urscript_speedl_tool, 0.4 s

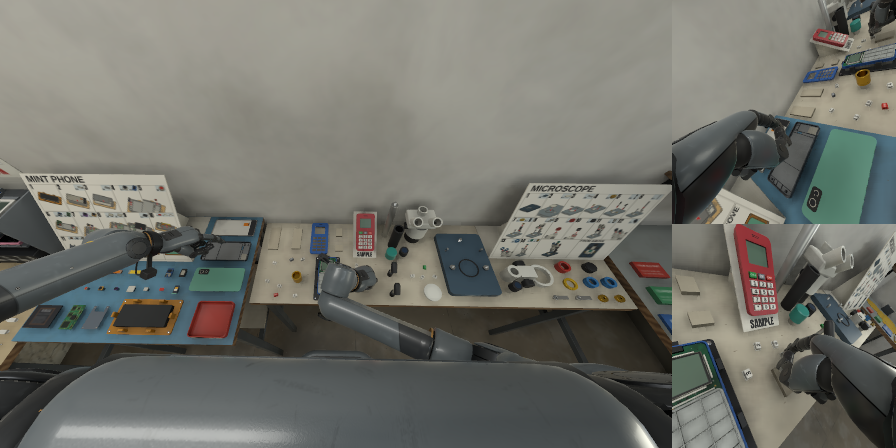R 71 734 255, -9 99 -5, 87 11 48, 0, tips 36 77 94, 30 112 120, 6 40 65, -13 37 60. L -410 617 310, 0 100 1, -58 1 -82, 0, tips 35 -77 95, 30 -110 121, 6 -40 65, -13 -37 59. Base. Camera 757, 0 83 56, 100 0 0

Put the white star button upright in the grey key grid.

speedl(in_tool([0.013, -0.014, 0.002, 0.01, -0.01, -0.02]), a=5) # right
rq_move(255) # right
set_thumb([0.000, 0.000, 0.000]) # right
set_index([0.000, 0.000, 0.000]) # right
set_middle([0.000, 0.000, 0.000]) # right
set_ring([0.000, 0.000, 0.000]) # right
speedl(in_tool([0.000, 0.000, 0.000, 0.00, 0.00, 0.00]), a=5) # left
rq_move(255) # left
set_thumb([0.000, 0.000, 0.000]) # left
set_index([0.000, 0.000, 0.000]) # left
set_middle([0.000, 0.000, 0.000]) # left
set_ring([0.000, 0.000, 0.000]) # left
set_base([0.000, 0.000, 0.000])
